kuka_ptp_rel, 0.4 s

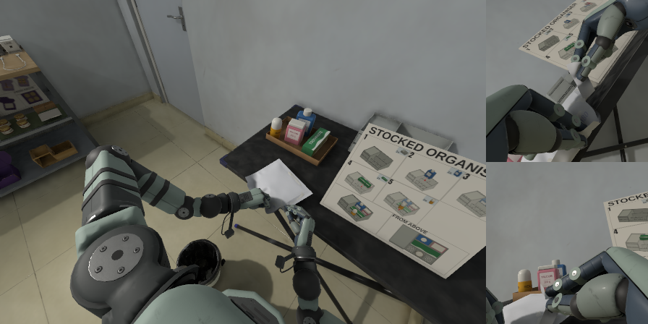R joints 33 22 83 107 -63 12 -107, 431 86 791, 48 85 -21, 76 -28 59, 0, tips 13 33 106, 22 40 105, 7 42 107, -8 36 47. L joints 79 72 43 130 -40 12 -125, 423 160 753, 51 -38 -77, -60 48 -64, 0, tips 13 -35 106, 22 -41 105, 3 -41 107, -8 -36 47. Torso joints 597. Base. Head 35 48. Camera 117 46 1328, 55 38 -75, 57 -82 0

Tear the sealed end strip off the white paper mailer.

R: PTP_REL {A1 -0.34, A2 -0.11, A3 1.56, A4 3.01, A5 -0.71, A6 5.11, A7 1.43}
L: GRIP(0.1)
